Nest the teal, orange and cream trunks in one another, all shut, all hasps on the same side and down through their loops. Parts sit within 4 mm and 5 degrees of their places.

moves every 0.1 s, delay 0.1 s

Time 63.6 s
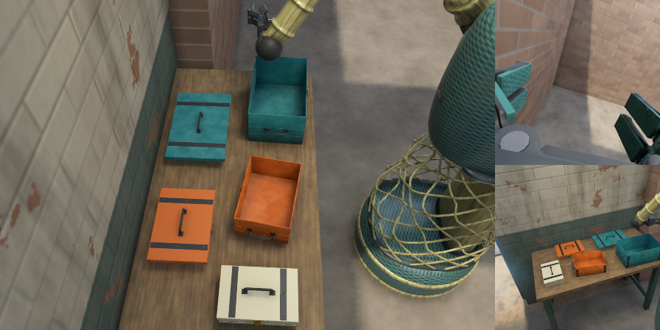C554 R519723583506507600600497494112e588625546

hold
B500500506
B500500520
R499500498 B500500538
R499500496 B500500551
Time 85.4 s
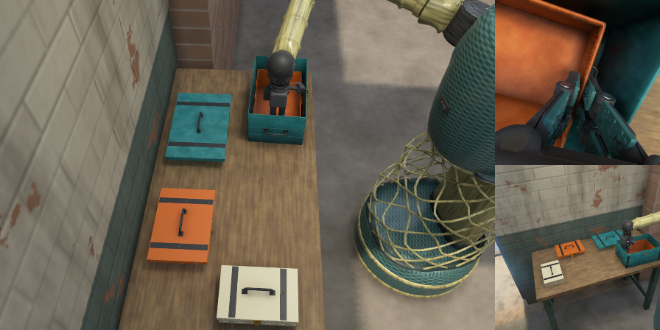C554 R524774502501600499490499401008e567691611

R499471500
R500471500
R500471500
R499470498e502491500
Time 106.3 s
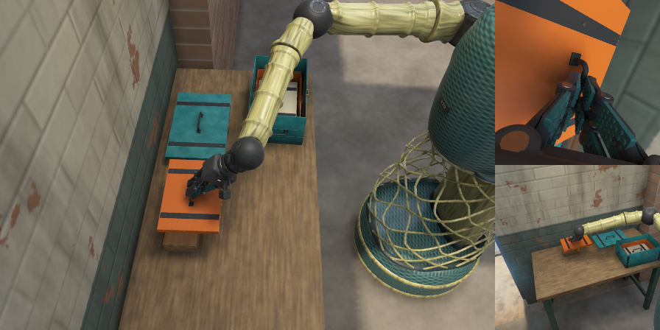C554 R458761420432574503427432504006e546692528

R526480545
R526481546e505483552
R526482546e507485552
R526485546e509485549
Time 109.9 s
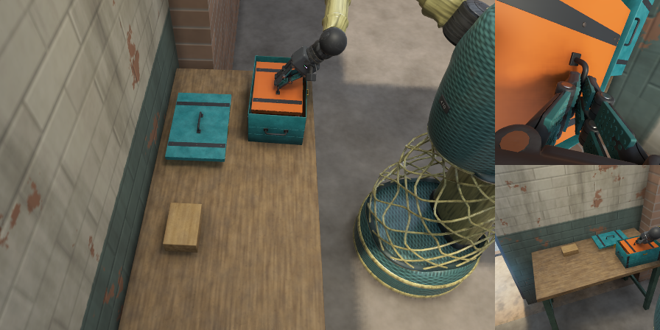C554 R527760531433574506426433508006e595689640

hold
hold
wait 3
R501498499
hold
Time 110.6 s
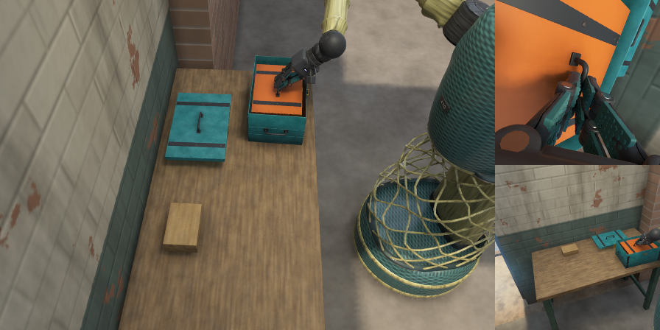C554 R527762531433574506426433508006e595690640

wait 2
R500500499
R501502499
R501503499
R501504500
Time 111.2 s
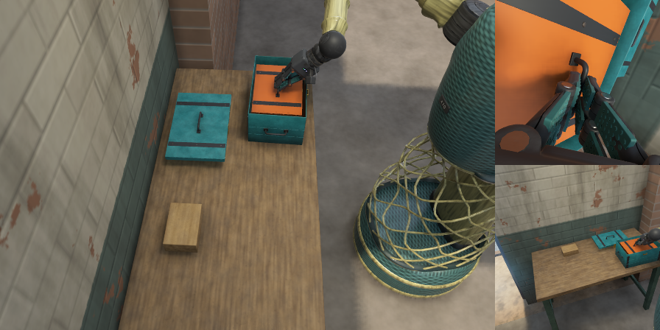C554 R527762531433574506426433508006e594690640

R501504500500501500500
R500504500
R500504499
R501504499
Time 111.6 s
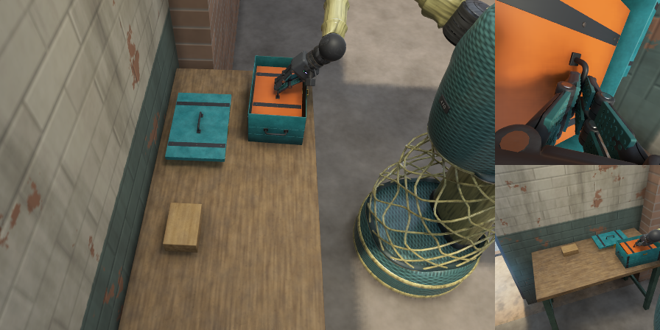C554 R527764531433574507426433508006e594691639

R501504499
R501504500
R500503500
hold
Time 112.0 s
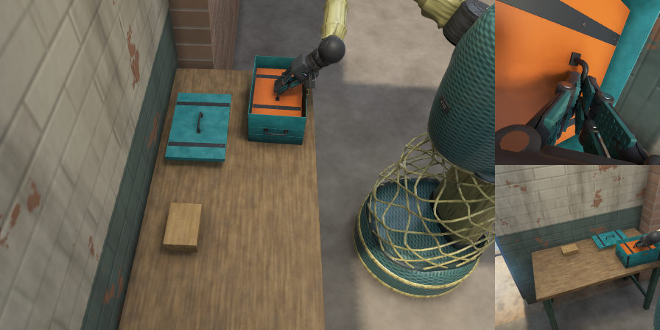C554 R527766531433574507426433508006e593692639

hold
R500499500
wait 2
R501499499
R500500499500500500511
hold
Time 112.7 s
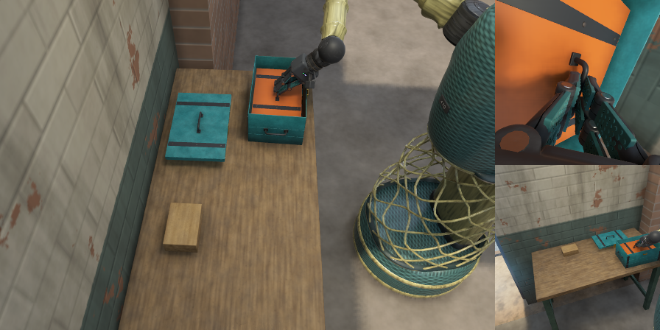C554 R527767531433574506426433508006e593692639

hold
hold
hold
hold
R506491499
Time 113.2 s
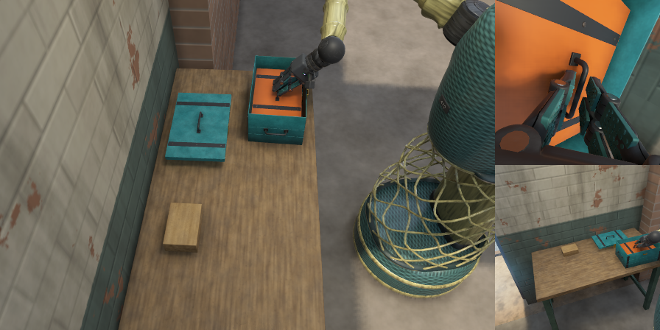C554 R527767531433574506426433508017e593692639

R510482499
R506470498
R497464496499500500500
R479469490497499501500
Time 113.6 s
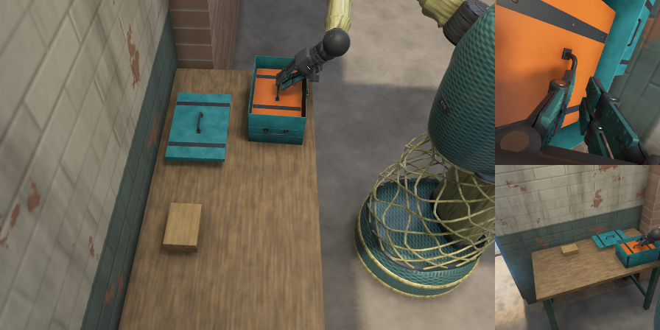C554 R529757530433574506426433508017e595688640

R464478484496497501500e491493490
R454488480496497501500e484497486
R452496479496497501500e480499481
R452501478497497501500e477499477
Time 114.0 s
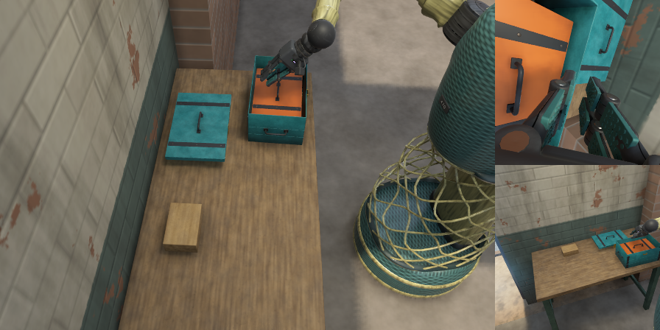C554 R513749524432573500427432510017e592684636

R452505479e475501475
R452510479
R453514479501499500500
R454517480502499499500
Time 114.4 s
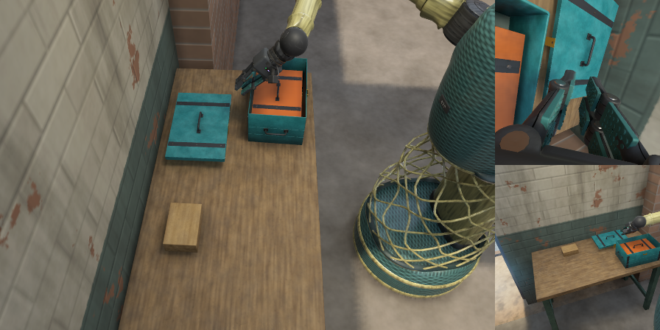C554 R492752515432573497427433509017e581684625

R455519480503500499500e473508466
R458522482504500499500e474510465
R462522483504500499500
R471517487504500500500
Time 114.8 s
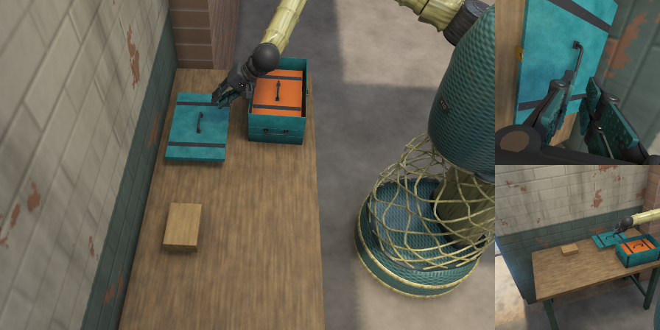C554 R472761508434575501425434506017e568686610

R481512491503500500500
R491507496
R497503499
hold
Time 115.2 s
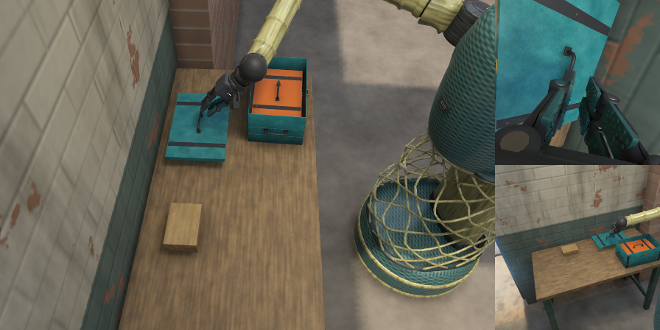C554 R465765505435576503424435504017e562688601

hold
R498507500500500500503
R495516500
R492521500
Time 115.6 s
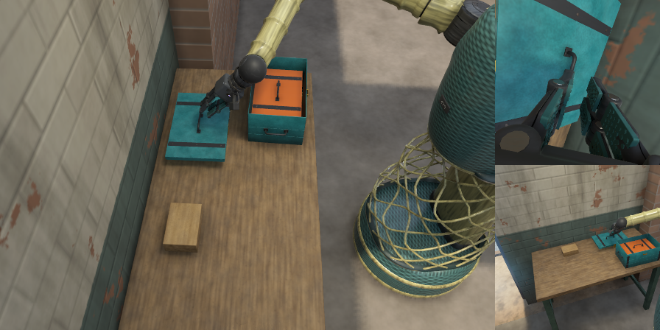C554 R464767505435576503424435504020e562688601

R491522500
R490520499
R489517500
R490513501e496511495
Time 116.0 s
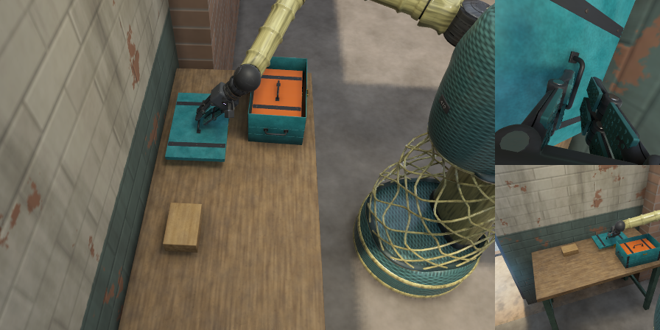C554 R460776505435576503424435504020e560693598

R493509500
R497504499
R499501500
hold
